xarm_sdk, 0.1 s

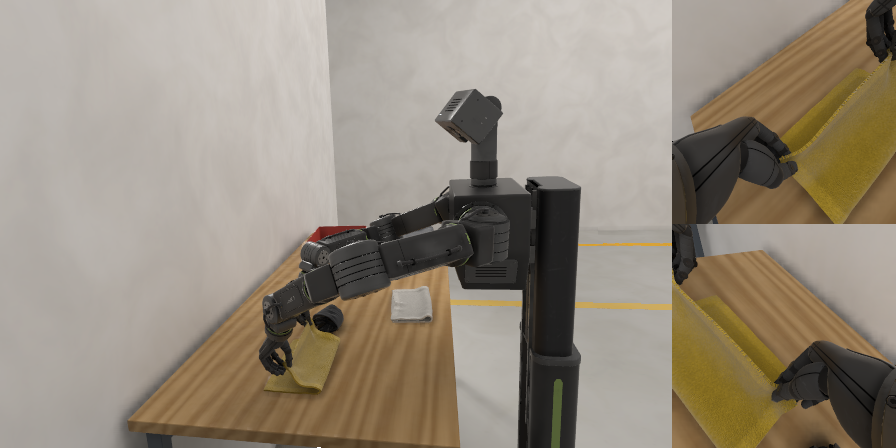R 544 -61 79, -35 13 -93, 92 23 -31, 0, tips 11 33 106, 16 44 106, 3 43 108, -11 39 102, -23 40 92. L 537 180 76, -35 -20 -91, -92 24 30, 0, tips 16 -35 103, 17 -49 105, 3 -46 104, -10 -43 102, -23 -44 92. Base. Camera 182 1235 676, 19 -96 -22, -98 -18 -6
right.set_servo_cartesian([543.7, -60.6, 79.5, -161.3, -11.8, 100.0])
right.set_gripper_position(0)
right.move_thumb(11.1, 32.7, 106.0)
right.move_index(15.7, 44.5, 106.0)
right.move_middle(3.0, 42.8, 107.6)
right.move_ring(-10.6, 38.6, 102.4)
right.move_little(-22.8, 39.6, 92.1)
left.set_servo_cartesian([536.6, 179.7, 75.5, 161.6, -15.8, -99.6])
left.set_gripper_position(4)
left.move_thumb(16.3, -34.9, 102.9)
left.move_index(17.0, -49.3, 105.4)
left.move_middle(3.1, -46.4, 103.9)
left.move_ring(-10.1, -43.2, 102.1)
left.move_little(-23.2, -44.4, 92.0)
base.move(0.0, 0.0, 0.0)

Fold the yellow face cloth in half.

right.set_servo_cartesian([565.1, -60.3, 62.0, -156.5, -11.8, 100.1])
right.move_thumb(14.5, 56.3, 98.0)
right.move_index(16.4, 32.2, 101.5)
right.move_middle(4.0, 33.5, 102.8)
right.move_ring(-10.6, 38.5, 102.4)
right.move_little(-22.7, 40.4, 92.1)
left.set_servo_cartesian([556.2, 179.2, 59.9, 157.1, -15.8, -99.4])
left.set_gripper_position(0)
left.move_thumb(14.2, -45.0, 98.7)
left.move_index(16.8, -41.5, 102.2)
left.move_middle(3.2, -44.9, 103.2)
left.move_little(-23.3, -44.3, 92.0)
base.move(-0.2, -0.2, 0.0)
